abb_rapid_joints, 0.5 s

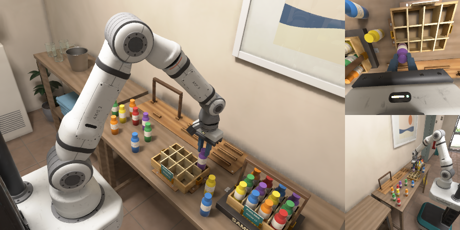R joints 18 23 114 0 42 -19, 512 -143 128, 1 0 -100, -2 100 0, 23. Torso joints 512. Base. Camera -86 -542 793, 58 57 -58, 73 -69 6
MoveAbsJ [17.6,23.3,114.0,0.1,42.3,-18.6], vmax, fine, tool0;
g_MoveTo 23.4;
Set_torso [511.6];
Set_base [0.0,0.0,0.0];

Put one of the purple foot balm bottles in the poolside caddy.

MoveAbsJ [17.4,26.5,115.1,0.2,38.1,-18.4], vmax, fine, tool0;
g_MoveTo 38.4;
